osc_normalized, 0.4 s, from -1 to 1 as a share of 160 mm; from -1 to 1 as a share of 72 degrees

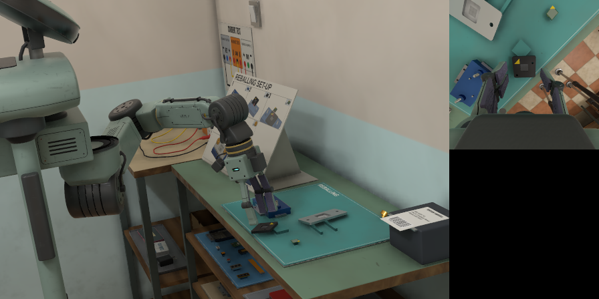R 586 -19 53, 16 -13 -98, -74 -68 -4, 63. Camera 111 -1446 638, 26 92 -27, 95 -30 -11

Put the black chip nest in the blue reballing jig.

[0.000, 0.001, -0.014, -0.004, 0.006, 0.034, -0.05]
